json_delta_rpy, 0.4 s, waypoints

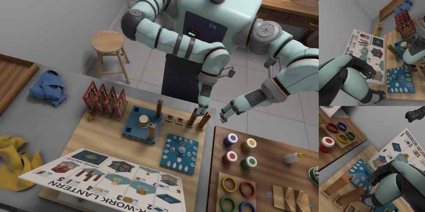R 430 148 973, -1 -1 -100, 97 26 -1, 30, tips 13 18 105, 18 61 105, 3 61 105. L 483 236 1104, 0 0 -100, -77 64 0, 39, tips 12 -14 105, 18 -65 106, 3 -65 106. Base. Camera 807 140 1543, -46 -20 -87, -50 86 7

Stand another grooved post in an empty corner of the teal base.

{"right": {"position": {"x": 0.4, "y": -2.7, "z": -0.2}, "thumb": {"thumb_x": -0.1, "thumb_y": 0.6, "thumb_z": -0.3}, "index": {"index_x": 0.0, "index_y": -0.1, "index_z": 0.3}, "middle": {"middle_x": 0.0, "middle_y": -0.6, "middle_z": 0.1}}, "left": {"position": {"x": 0.6, "y": -1.9, "z": 0.2}, "thumb": {"thumb_x": 0.1, "thumb_y": 0.2, "thumb_z": 0.0}}, "base": {"forward": 0.0, "left": 0.1, "turn_left": 0.0}}
